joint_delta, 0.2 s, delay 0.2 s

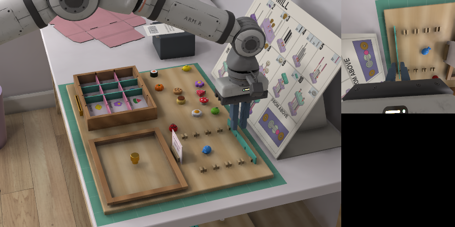R joints 10 62 54 0 65 81, 768 -127 58, -1 0 -100, -100 3 1, 12. Torso joints 488. Base. Camera 281 -1076 795, 26 79 -56, 95 -32 -1

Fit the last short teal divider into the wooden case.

R505506497502498494500 B500500500
